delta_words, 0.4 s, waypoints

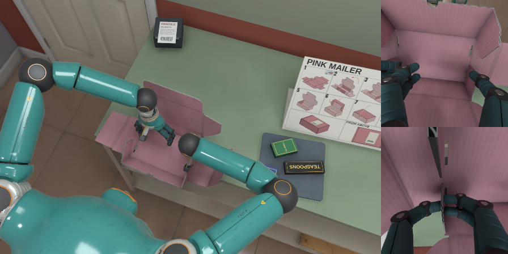R 6 1193 489, 12 95 30, -93 1 36, 0, tips 0 -10 129, 12 5 131, -12 5 130. L -149 1130 523, 2 100 -4, -94 3 35, 96, tips 0 57 146, 12 -56 147, -12 -56 147. Base. Camera 1232, -2 90 44, 100 2 0

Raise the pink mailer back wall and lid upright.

R right 1 down 7 near 2 tipnear 1t500509495i500490492m500493498 L left 22 up 11 near 1 tipnear 12 ccw 10 tipright 6 close 27t500490500i500519491m500520490 B500500500
